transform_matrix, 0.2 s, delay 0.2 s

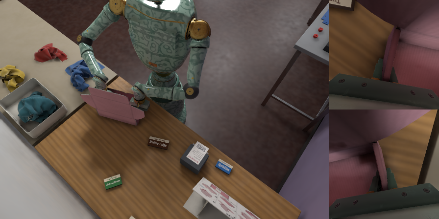R 471 -198 29, 26 0 -96, 15 -99 4, 15. L 429 47 19, 24 7 -97, 14 -99 -3, 10. Base. Camera 1014 504 1334, -45 -22 -86, -44 90 0
right matrix: 0.953 0.153 0.262 0.471 0.158 -0.987 0.004 -0.198 0.260 0.038 -0.965 0.029; gripper: 0.015
left matrix: 0.960 0.142 0.243 0.429 0.129 -0.989 0.066 0.047 0.249 -0.032 -0.968 0.019; gripper: 0.010
base: 0.000 0.000 0.000

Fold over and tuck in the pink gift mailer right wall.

right matrix: 0.952 0.152 0.267 0.471 0.162 -0.987 -0.013 -0.201 0.261 0.056 -0.964 0.029; gripper: 0.010
left matrix: 0.956 0.144 0.255 0.430 0.120 -0.987 0.105 0.048 0.266 -0.070 -0.961 0.012; gripper: 0.007
